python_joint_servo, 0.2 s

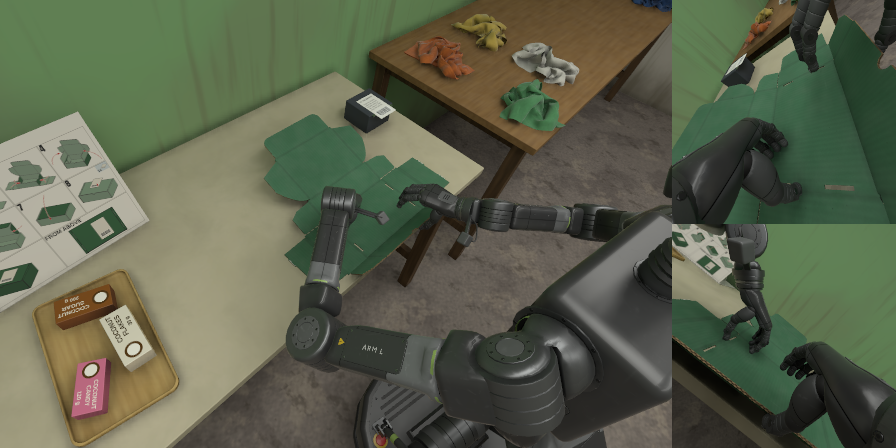R joints 31 38 -57 125 -4 -59 55, 454 -64 850, 44 17 -88, 82 32 47, 67, tips 17 -1 123, 21 81 125, 4 80 125, -13 81 122, -27 84 109. L joints 52 27 -54 85 59 -61 -11, 541 73 797, 1 0 -100, -61 79 -1, 56, tips 15 -9 124, 21 -80 125, 4 -80 125, -13 -75 122, -28 -76 109. Torso joints 271. Base. Camera 62 534 1644, 46 -40 -79, -55 -83 10
right.servo_j([0.547, 0.666, -1.002, 2.183, -0.072, -1.030, 0.955])
right.gripper.move(0.067)
right.move_thumb(0.017, -0.001, 0.123)
right.move_index(0.021, 0.081, 0.125)
right.move_middle(0.004, 0.080, 0.125)
right.move_ring(-0.013, 0.081, 0.122)
right.move_little(-0.027, 0.084, 0.109)
left.servo_j([0.902, 0.478, -0.941, 1.481, 1.028, -1.066, -0.194])
left.gripper.move(0.056)
left.move_thumb(0.015, -0.009, 0.124)
left.move_index(0.021, -0.080, 0.125)
left.move_middle(0.004, -0.080, 0.125)
left.move_ring(-0.013, -0.075, 0.122)
left.move_little(-0.028, -0.076, 0.109)
torso.move(0.271)
base.move(0.000, 0.000, 0.000)

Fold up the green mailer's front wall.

right.servo_j([0.651, 0.635, -1.004, 2.138, 0.100, -1.107, 0.889])
right.gripper.move(0.066)
right.move_thumb(0.017, 0.002, 0.124)
right.move_index(0.021, 0.082, 0.125)
right.move_middle(0.004, 0.083, 0.125)
right.move_ring(-0.012, 0.083, 0.122)
right.move_little(-0.027, 0.085, 0.109)
left.servo_j([0.881, 0.479, -0.949, 1.463, 1.024, -1.047, -0.212])
left.gripper.move(0.054)
left.move_thumb(0.015, -0.010, 0.125)
left.move_index(0.021, -0.078, 0.125)
left.move_middle(0.004, -0.079, 0.125)
